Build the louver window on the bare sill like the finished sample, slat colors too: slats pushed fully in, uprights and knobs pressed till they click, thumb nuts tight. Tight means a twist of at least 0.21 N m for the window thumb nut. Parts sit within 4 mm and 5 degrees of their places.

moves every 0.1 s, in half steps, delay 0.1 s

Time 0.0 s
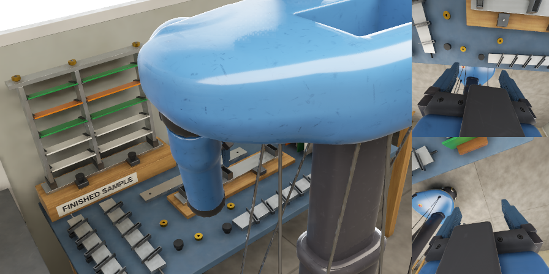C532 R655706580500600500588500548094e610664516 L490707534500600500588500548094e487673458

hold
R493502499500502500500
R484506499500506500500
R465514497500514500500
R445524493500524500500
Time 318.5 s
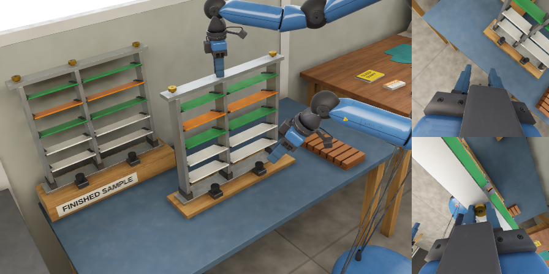C532 R501649597500600500495500600026e580597587 L537680511445581522540502592042e642644468

R500500500500606500500
R502500499500604500500
R502500499500604500500
R500500500500606500500
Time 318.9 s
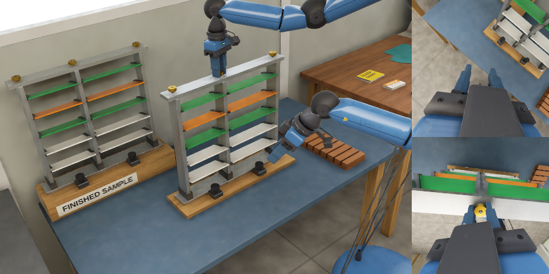C532 R501649597500600500569500572026e580597587 L537680511445581522540502592042e642644468

R500500500500606500500
R500500500500606500500
R500500500500606500500
R500500500500604500500
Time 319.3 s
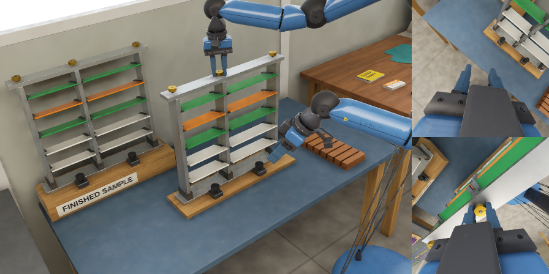C532 R501649597500600500600500499026e580597587 L537680511445581522540502592042e642644468

R500500500500604500500
R500500500500606500500
R500500500500606500500
R500500500500606500500
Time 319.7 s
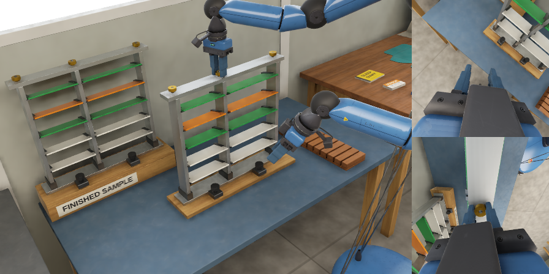C532 R501649597500600500568500427026e580597587 L537680511445581522540502592042e642644468

R500500500500590500511
R500500500500516500500
R500500500500436500500
R500500500500400500500
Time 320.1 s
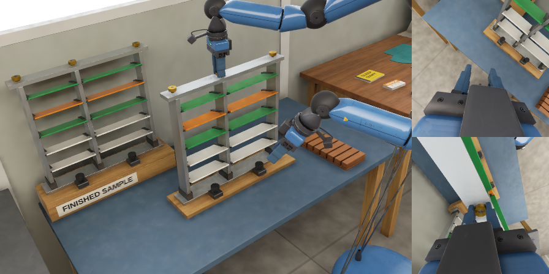C532 R501649597500600500540500409026e580597587 L537680511445581522540502592042e642644468

R500500500500394500500
R499498498500394500500
R500498500500394500500
R502498499500396500500
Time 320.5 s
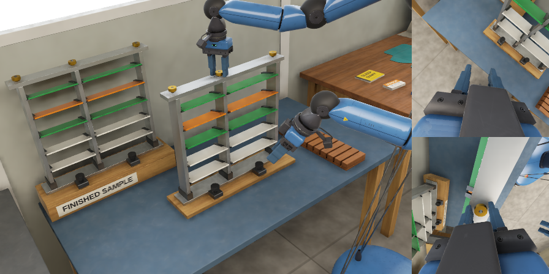C532 R501649597500600500594500467037e580597587 L537680511445581522540502592042e642644468

R502500499500396500500
R500500500500394500500
R500500500500394500500
R500500500500396500500
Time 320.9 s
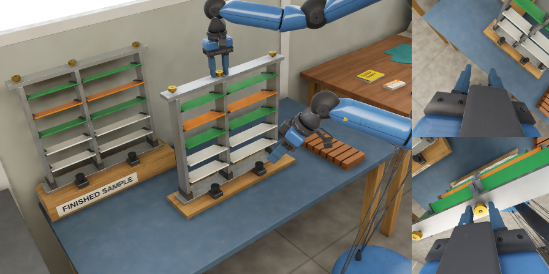C532 R501649597500600500589500545037e580597587 L537680511445581522540502592042e642644468

R500500500500396500500
R500498500500394500500
R502498499500394500500
R502500499500394500500
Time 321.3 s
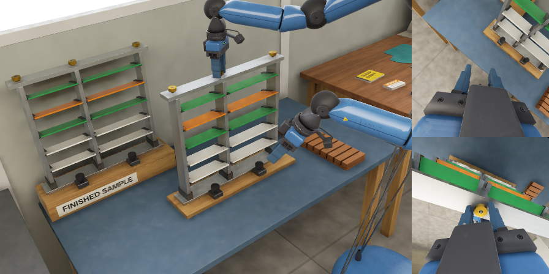C532 R501649597500600500529500596037e580597587 L537680511445581522540502592042e642644468

R500500500500396500500
R500500500500396500500
R500498500500394500500
R500500500500394500500
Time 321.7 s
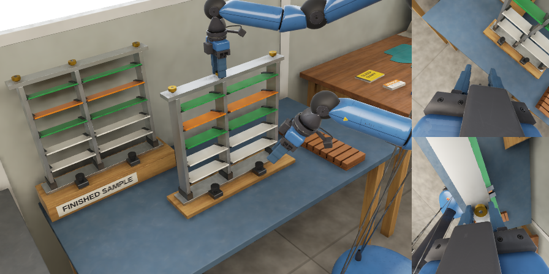C532 R501649597500600500450500587037e580597587 L537680511445581522540502592042e642644468

R500500500500396500500
R503498501500396500500
R500498500500394500500
R500500500500394500500
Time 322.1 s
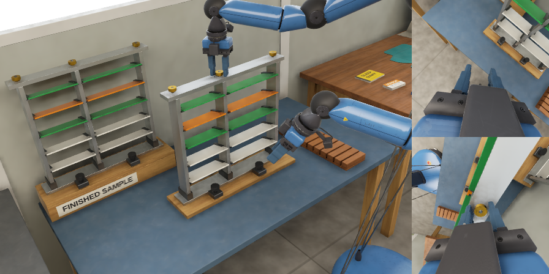C532 R501649597500600500403500524037e580597587 L537680511445581522540502592042e642644468

R500500500501394502500
R502500499501396502500
R502498499500396500483
R500500500500394500500
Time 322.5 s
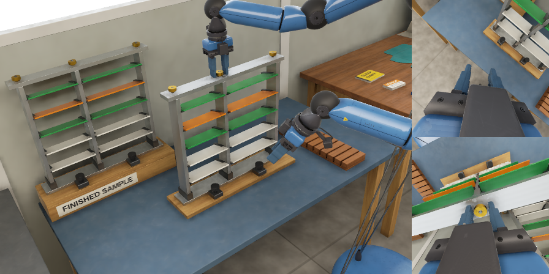C532 R501649597500600500416500446037e580598587 L537680511445581522540502592042e642644468

R500500500500402500500
R500500500500440500500
R500500500500480500500
hold
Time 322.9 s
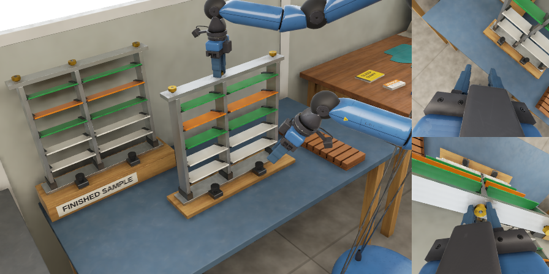C532 R501649597500600500458500409028e580597587 L537680511445581522540502592042e642644468

hold
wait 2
R500500500500546500490
R500500500500590500500
R500500500500604500500
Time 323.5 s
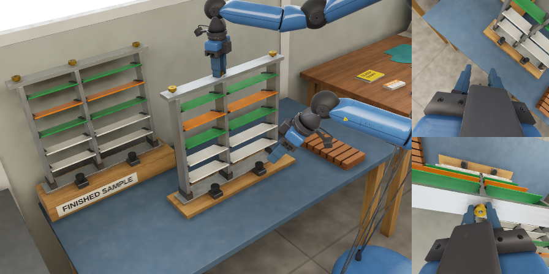C532 R501649597500600500438500422028e580597587 L537680511445581522540502592042e642644468

R500500500500604500500
R500500500500604500500
R500500500500606500500
R500500500500606500500
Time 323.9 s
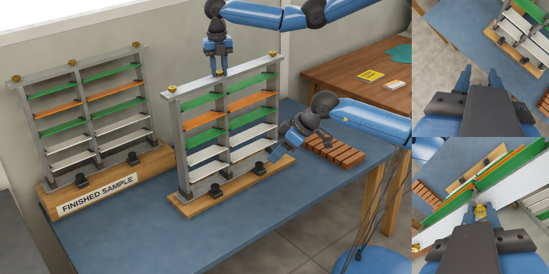C532 R501649597500600500401500490028e580597587 L537680511445581522540502592042e642644468

R500500500500606500500
R500500500500606500500
R500500500500606500500
R500500500500606500500
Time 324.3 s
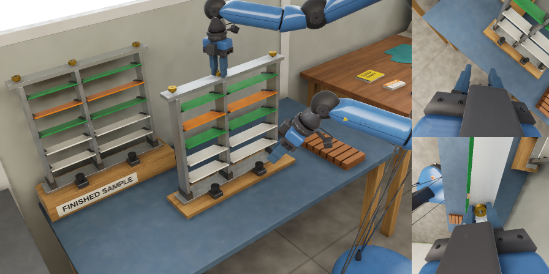C532 R501649597500600500418500558028e580597587 L537680511445581522540502592042e642644468

R500500500500606500500
R500500500500604500500
R502500499500604500500
R502500499500606500500
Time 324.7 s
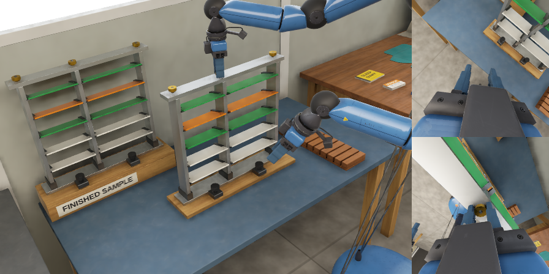C532 R501649597500600500485500599028e580597587 L537680511445581522540502592042e642644468

R502500499500606500500
R502500499500606500500
R502500499500604500500
R502500499500604500500
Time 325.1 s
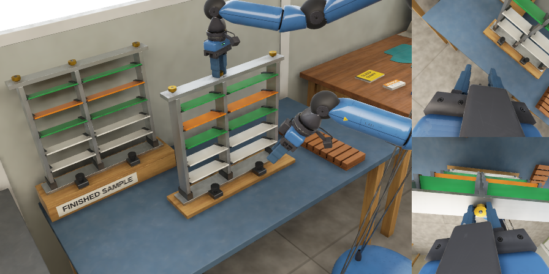C532 R501649597500600500562500578028e580597587 L537680511445581522540502592042e642644468

R500500500500606500500
R500500500500606500500
R502500499500606500500
R500500500500606500500
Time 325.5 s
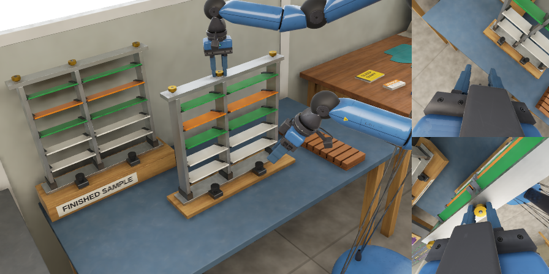C532 R501649597500600500600500499028e580597587 L537680511445581522540502592042e642644468

R499500498500604500500
R499500498500606500500
R500498500500602500500
R500498500500576500500
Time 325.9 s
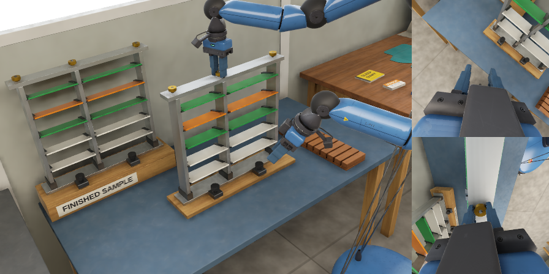C532 R501649597500600500569500427027e580597587 L537680511445581522540502592042e642644468

R500498500500550500500
R502498499500500500500
hold
hold
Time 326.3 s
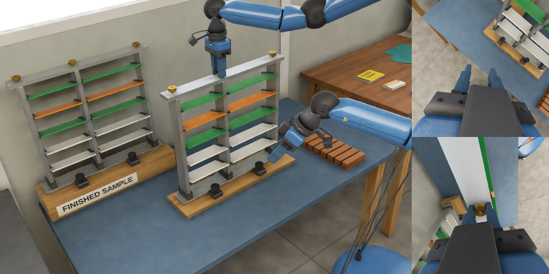C532 R501649597500600500551500414027e580597587 L537680511445581522540502592042e642644468

hold
hold
R500498500500500500500
R500498500500506500500
R500500500500512500500
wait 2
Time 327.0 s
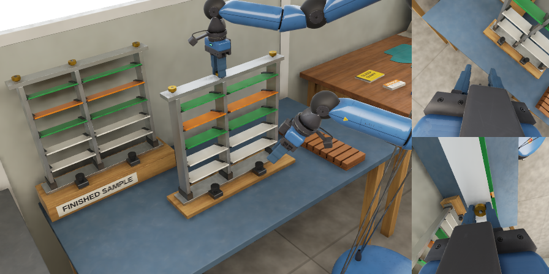C532 R501649597500600500550500414026e580597587 L537680511445581522540502592042e642644468

hold
R502498499500504500516
hold
hold
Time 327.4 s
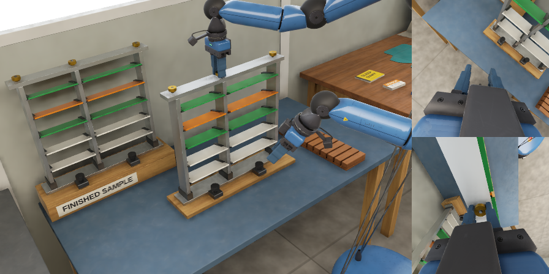C532 R501649597500600500549500413026e580597587 L537680511445581522540502592042e642644468

hold
hold
R500500500
R500494500
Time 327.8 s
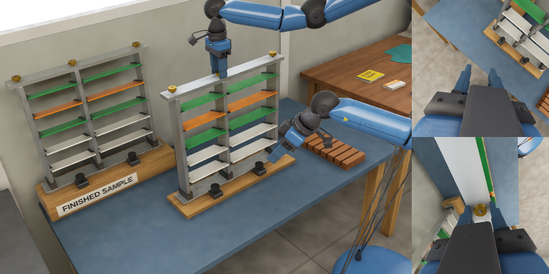C532 R501649597500600500548500412042e580597587 L537680511445581522540502592042e642644468

R500482500
R501472497
R503466492501496502500
R506468481501492506500
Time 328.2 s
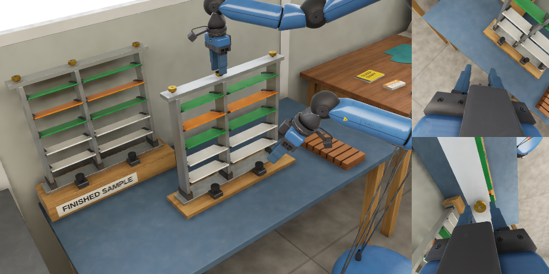C532 R501644597500600500548500413042e580597587 L537680511445581522540502592042e642644468

R512480470502486513500
R519492466505480520500
R529502468507476528500
R545512478510472529500
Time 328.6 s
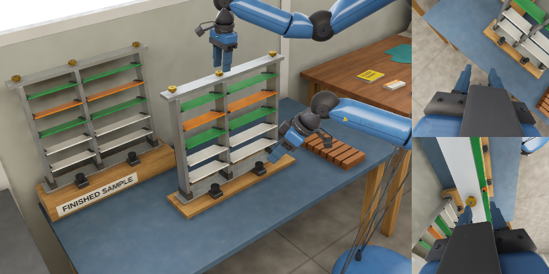C532 R504641590487599502558509419042e585607583 L537680511445581522540502592042e642644468

R564520491514468524500
R580532503514464515500
R591548518512460507500
R593562530512456501500
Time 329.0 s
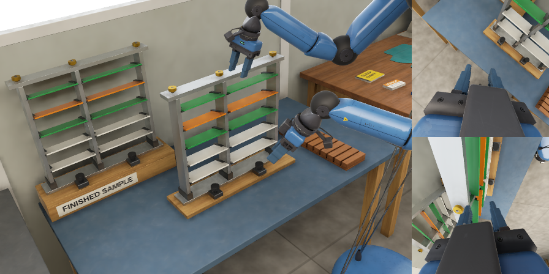C532 R519646589470595506574527438042e603627580 L537680511445581522540502592042e642644468

R588570539509456500500
R585572541509458500500
R586572538511462504500
R583560533513468503500
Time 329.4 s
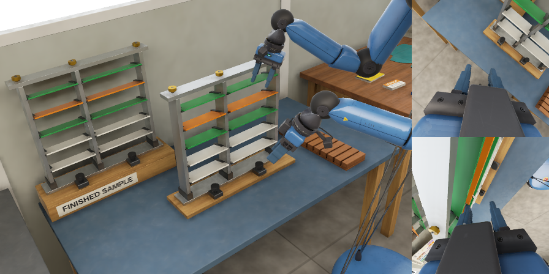C532 R538661597467595503589532468042e625641583 L537680511445581522540502592042e642644468

R579540521516474497500
R563524511516480492500
R542514504510488493500
R523506502506494495500
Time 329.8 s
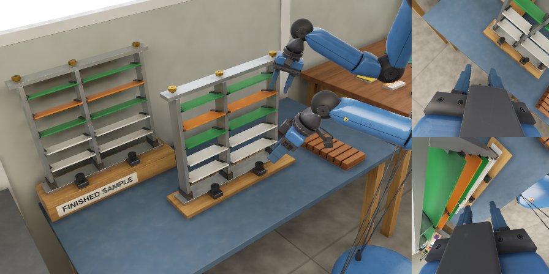C532 R554669601469595507594532489042e643646581 L537680511445581522540502592042e642644468

hold
hold
hold
hold
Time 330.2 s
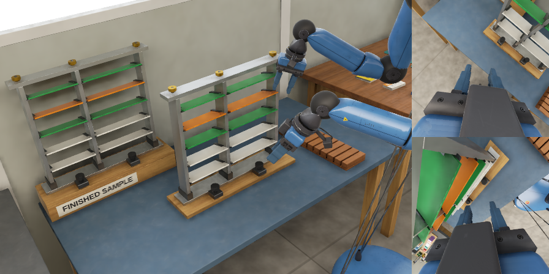C532 R556670601470595508595531491042e645647580 L537680511445581522540502592042e642644468

B500500497
B498500486
B497501472
B495502459
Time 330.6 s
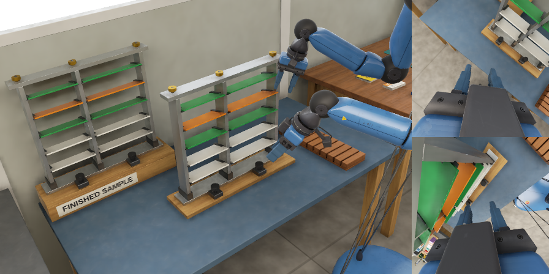C532 R558670603470595509595531489042e646647580 L537680513446581523542502591042e642644468

B494502447
B493502438
B492502432
B492503429
